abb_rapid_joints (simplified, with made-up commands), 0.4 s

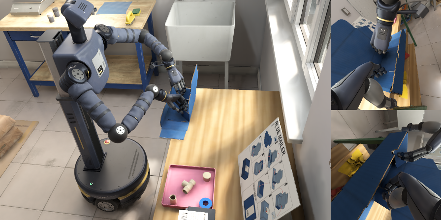R joints 46 28 -69 109 13 -69 -15, 559 -61 826, 63 -39 -67, 36 91 -20, 0, tips 16 46 120, 19 59 125, 3 55 125, -12 53 122, -28 55 109. L joints 53 49 -67 111 63 -53 -2, 502 119 835, 8 0 -100, -53 85 -4, 79, tips 15 -1 125, 21 -93 126, 4 -96 125, -12 -95 121, -28 -94 108. Torso joints 656. Base. Camera 742 -1330 1961, -16 74 -65, 99 14 -9
T_ROB_R: MoveAbsJ [45.7,28.3,-68.7,108.7,13.1,-68.8,-14.9], v10, fine, tool0;
T_ROB_R: g_MoveTo 0.0;
T_ROB_R: Set_thumb [15.7,46.0,120.4];
T_ROB_R: Set_index [18.6,58.9,125.3];
T_ROB_R: Set_middle [3.4,55.3,124.9];
T_ROB_R: Set_ring [-12.0,53.3,121.7];
T_ROB_R: Set_little [-27.6,55.1,109.3];
T_ROB_L: MoveAbsJ [52.7,48.9,-66.8,110.5,63.4,-53.2,-2.3], v10, fine, tool0;
T_ROB_L: g_MoveTo 78.5;
T_ROB_L: Set_thumb [15.1,-1.0,124.5];
T_ROB_L: Set_index [20.7,-92.9,125.6];
T_ROB_L: Set_middle [3.8,-96.1,125.1];
T_ROB_L: Set_ring [-12.2,-94.9,121.2];
T_ROB_L: Set_little [-27.7,-93.5,107.7];
Set_torso [655.7];
Set_base [0.0,0.0,0.0];

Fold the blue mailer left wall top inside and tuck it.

T_ROB_R: MoveAbsJ [45.8,28.1,-68.9,108.0,13.8,-68.7,-15.2], v10, fine, tool0;
T_ROB_R: Set_thumb [18.5,67.0,109.4];
T_ROB_R: Set_index [19.9,34.4,113.5];
T_ROB_R: Set_middle [3.5,54.3,124.5];
T_ROB_R: Set_ring [-12.0,53.2,121.7];
T_ROB_R: Set_little [-27.6,55.0,109.3];
T_ROB_L: MoveAbsJ [56.7,45.0,-68.3,99.6,79.9,-57.2,-27.2], v150, fine, tool0;
T_ROB_L: g_MoveTo 60.9;
T_ROB_L: Set_thumb [15.2,-13.4,124.6];
T_ROB_L: Set_index [20.7,-87.4,125.6];
T_ROB_L: Set_middle [3.8,-89.7,125.0];
T_ROB_L: Set_ring [-12.1,-87.2,121.9];
T_ROB_L: Set_little [-27.6,-89.4,109.2];
